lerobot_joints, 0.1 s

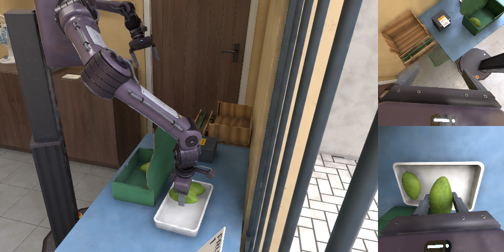R joints 27 73 -68 79 -46 2 121, 353 -452 86, 4 18 -98, -51 -84 -17, 54. L joints 94 99 -100 129 -59 10 46, 382 286 369, 26 -43 -86, -95 -29 -14, 110. Torso joints 908. Base. Camera 95 -1191 767, 30 84 -46, 95 -32 4
{"right_j1.pos": 27.0, "right_j2.pos": 72.7, "right_j3.pos": -68.2, "right_j4.pos": 79.2, "right_j5.pos": -45.6, "right_j6.pos": 1.8, "right_j7.pos": 120.7, "right_grip.pos": 49, "left_j1.pos": 93.8, "left_j2.pos": 98.8, "left_j3.pos": -100.5, "left_j4.pos": 129.0, "left_j5.pos": -58.5, "left_j6.pos": 9.9, "left_j7.pos": 45.9, "left_grip.pos": 100, "t1.pos": 907.9, "forward.pos": 0.0, "left.pos": 0.0, "turn_left.pos": 0.0}

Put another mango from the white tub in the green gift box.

{"right_j1.pos": 25.2, "right_j2.pos": 78.7, "right_j3.pos": -67.7, "right_j4.pos": 83.1, "right_j5.pos": -44.3, "right_j6.pos": 4.1, "right_j7.pos": 120.0, "right_grip.pos": 47, "left_j1.pos": 93.8, "left_j2.pos": 98.7, "left_j3.pos": -100.5, "left_j4.pos": 128.9, "left_j5.pos": -58.5, "left_j6.pos": 9.9, "left_j7.pos": 45.9, "left_grip.pos": 100, "t1.pos": 907.9, "forward.pos": 0.0, "left.pos": 0.2, "turn_left.pos": 0.0}
